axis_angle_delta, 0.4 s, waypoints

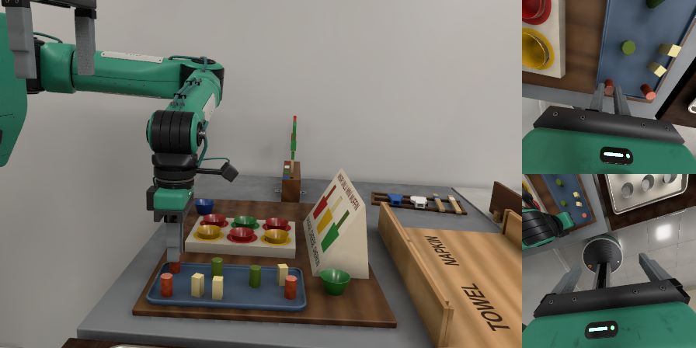R 444 -171 366, 0 0 -100, 0 -100 0, 110. L 524 5 55, -1 -1 -100, 17 -99 0, 18. Base. Camera 786 -683 386, -16 95 -25, 98 18 4

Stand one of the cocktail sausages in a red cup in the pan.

right position: 0.0 0.0 0.0; rotation: -0.80 0.59 -0.05 0.1
left position: 0.3 0.7 3.0; gripper: 1.6
base: 0.0 0.0 0.0
